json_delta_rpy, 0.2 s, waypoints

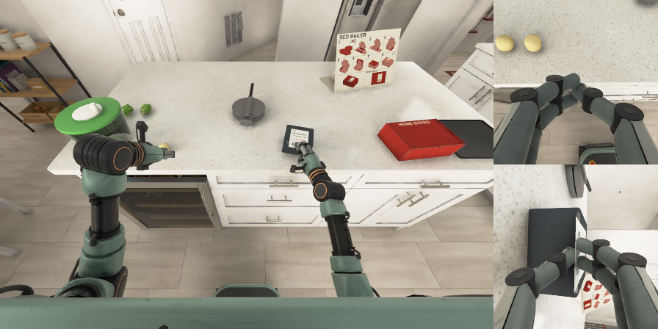R 634 -212 76, 97 18 -18, 17 4 98, 0, tips 0 -6 145, 12 7 146, -12 7 146. L 518 263 172, 66 -5 -75, -7 -100 1, 0, tips 0 4 145, 12 -4 146, -12 -4 146. Base. Head 0 52. Camera 129 0 613, 62 0 -79, 0 -100 0

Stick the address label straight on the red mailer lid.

{"right": {"position": {"x": -1.2, "y": -0.2, "z": -0.8}, "rotation": {"roll": 0.0, "pitch": 0.2, "yaw": 0.0}, "thumb": {"thumb_x": 0.0, "thumb_y": 18.2, "thumb_z": -10.8}, "index": {"index_x": 0.0, "index_y": -14.5, "index_z": -6.5}, "middle": {"middle_x": 0.0, "middle_y": -15.4, "middle_z": -7.4}}, "left": {"position": {"x": -0.2, "y": -0.2, "z": 0.1}, "thumb": {"thumb_x": 0.0, "thumb_y": -1.9, "thumb_z": -0.3}, "index": {"index_x": 0.0, "index_y": 1.1, "index_z": 0.1}, "middle": {"middle_x": 0.0, "middle_y": 1.6, "middle_z": -1.1}}, "base": {"forward": 0.2, "left": 0.2, "turn_left": 0.0}, "head": {"pan": -0.2, "tilt": 0.0}}
